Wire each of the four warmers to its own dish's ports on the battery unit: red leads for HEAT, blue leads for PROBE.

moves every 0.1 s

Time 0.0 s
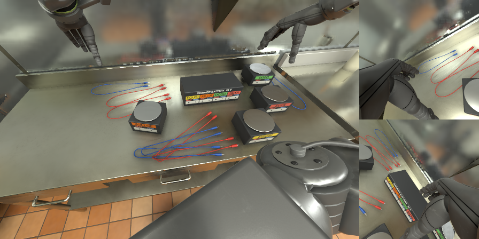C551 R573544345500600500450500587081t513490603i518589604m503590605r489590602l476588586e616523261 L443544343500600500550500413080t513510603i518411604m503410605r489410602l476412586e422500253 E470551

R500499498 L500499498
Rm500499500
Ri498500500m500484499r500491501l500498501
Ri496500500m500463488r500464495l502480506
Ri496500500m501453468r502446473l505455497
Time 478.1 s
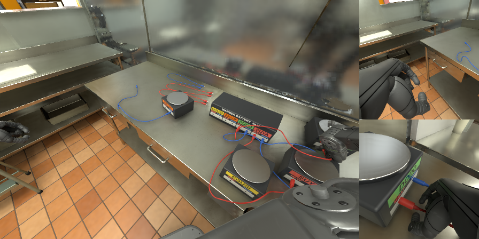C545 R670636327510590543586514451011t514523591i514556591m506536561r492534554l482532548e624544267 L374589318541584536563502422008t515475590i515446591m505464562r492466555l482467550e374548209 E480545

Rl500500501
hold
Rl500500501
R500497498
R500493497l500501501
R499485496
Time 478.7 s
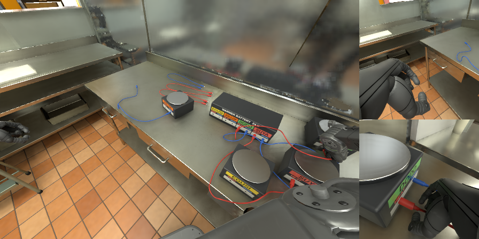C545 R670635326510590543586514451010t514524590i515555591m506536562r492534556l482532550e624543267 L374589318541584536563502422008t515475590i515446591m505464562r492466555l482467550e374548209 E480545

R498477494
R497468493
R496461492
R497464493
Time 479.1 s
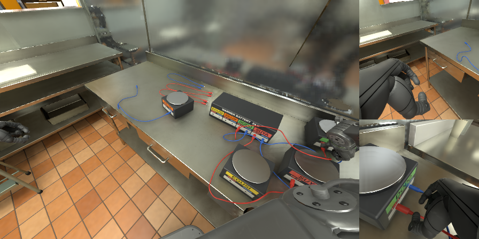C545 R669627325510590543586514451010t514524590i515555591m506536562r492534556l482533550e624538262 L374589318541584536563502422008t515475590i515446591m505464562r492466555l482467550e374548209 E480545

R498476495
hold
hold
hold
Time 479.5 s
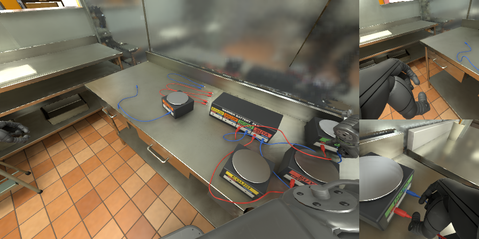C545 R669621324510590543586514451010t514524590i515555591m506536562r492534556l482533550e623534259 L374589318541584536563502422008t515475590i515446591m505464562r492466555l482467550e374548209 E480545

R500499499
hold
R499493499
R499482499e500495491
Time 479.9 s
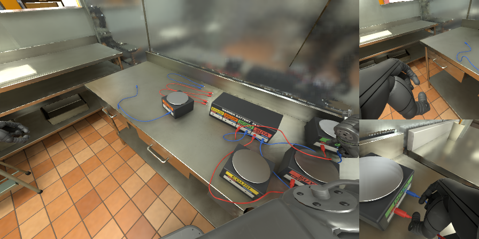C545 R669620324510590543586514451010t514524590i515555591m506536562r492534556l482533550e623534259 L374589318541584536563502422008t515475590i515446591m505464562r492466555l482467550e374548209 E480545

R494470502500498500500
R486461506500495500500
R478461508500493499500
R475468510500492499500
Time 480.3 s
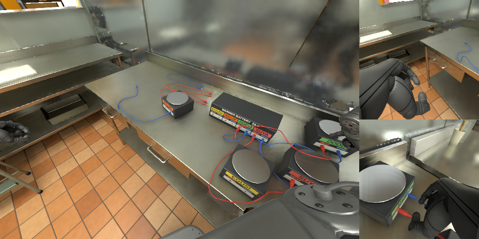C545 R664609326508590543588514455010t514524590i515555591m506536562r492534556l482533550e623530255 L374589318541584536563502422008t515475590i515446591m505464562r492466555l482467550e374549209 E480545

R479479509500493499500
R487488506
hold
R498498500
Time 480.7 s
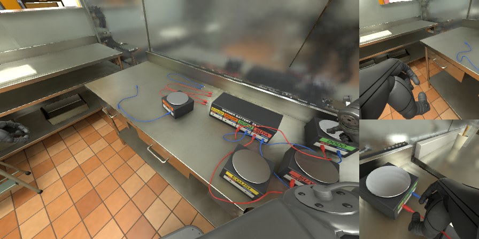C545 R660605328507590543590513459010t514524590i515555591m506536562r492534556l482533550e622528253 L374589318541584535563502422008t515475590i515446591m505464562r492466555l482467550e374548209 E480545

hold
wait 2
B501501500
B504503500
B508506500
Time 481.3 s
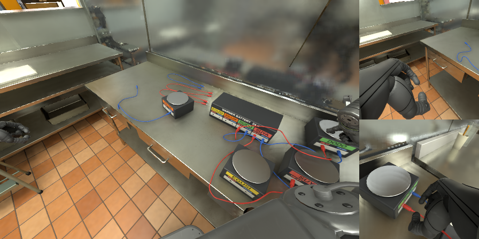C545 R660605328506590544590513459010t514524590i515555591m506536562r492534556l482533550e621528253 L374589318541584536563502422008t515475590i515446591m505464562r492466555l482467550e373549209 E480545

B513510500
B518513500
B523517500
B527520500
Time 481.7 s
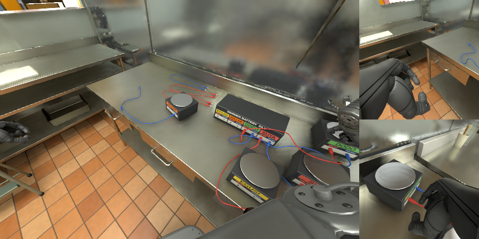C545 R660605328506590544590513459010t514524590i515555591m506536562r492534556l482533550e621528253 L374589318541584536563502423008t515475590i515446591m505464562r492466555l482467550e373549209 E480545

B531523500
B534526500
B538529500
B542531499
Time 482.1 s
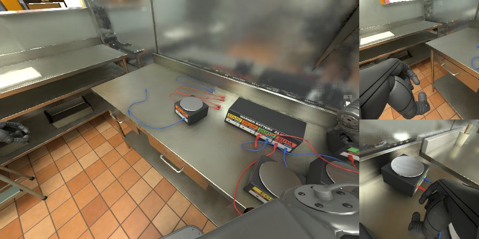C545 R660605328506590544590513459010t514524590i515555591m506536562r492534556l482533550e621528253 L374589318541584536563502422008t515475590i515446591m505464562r492466555l482467550e373549209 E480545

B545533499
B548536500
B551538500
B553540499
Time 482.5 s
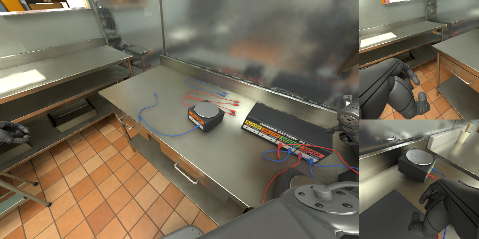C545 R660605328506590543590513459010t514524590i515555591m506536562r492534556l482533550e619528255 L374589318541584536563502422008t515475590i515446591m505464562r492466555l482467550e371549211 E480545

B555541499
B557542500
B559543500
B559545500
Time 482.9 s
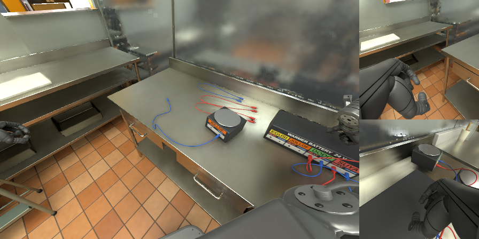C545 R660605328506590543590513459010t514524590i515555591m506536562r492534556l482533550e622528253 L374589318541584536563502422008t515475590i515446591m505464562r492466555l482467550e374549209 E480545

B560545499
B561545499
B561545500
B560545500
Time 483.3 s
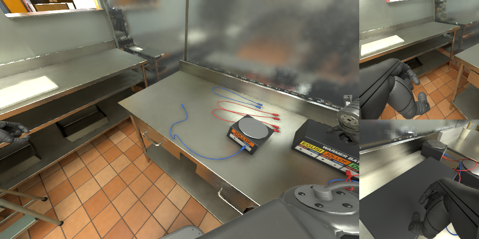C545 R660605328507590543590513459010t514524590i515555591m506536562r492534556l482533550e619528256 L374589318541584536563502422008t515475590i515446591m505464562r492466555l482467550e371548211 E480545

B559545499
B558544499
B557542500
B555541500
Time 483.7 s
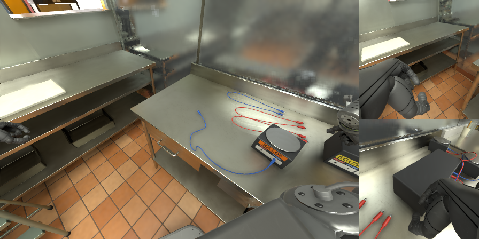C545 R660605328507590543590513459010t514524590i515555591m506536562r492534556l482533550e619528255 L374589318541584536563502422008t515475590i515446591m505464562r492466555l482467550e371549211 E480545

B553540500
B551538499
B548535499
B545533500
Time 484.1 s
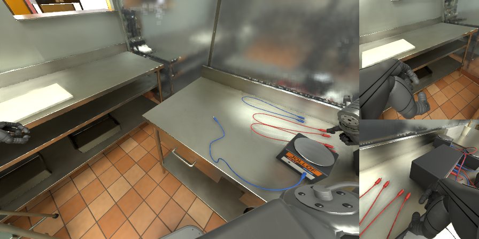C545 R660605328507590543590513459010t514524590i515555591m506536562r492534556l482533550e622528253 L375589318541584535563502422008t515475590i515446591m505464562r492466555l482467550e374548208 E480545

B541531500
B538529500
B534526500
B531523500
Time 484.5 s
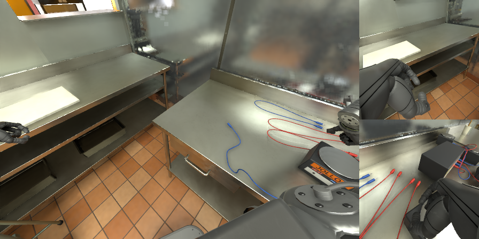C545 R660605328507590543590513459010t514524590i515555591m506536562r492534556l482533550e620528254 L375589318541584536563502422008t515475590i515446591m505464562r492466555l482467550e372549210 E480545

B526520499
B522516499
B518513500
B513510500
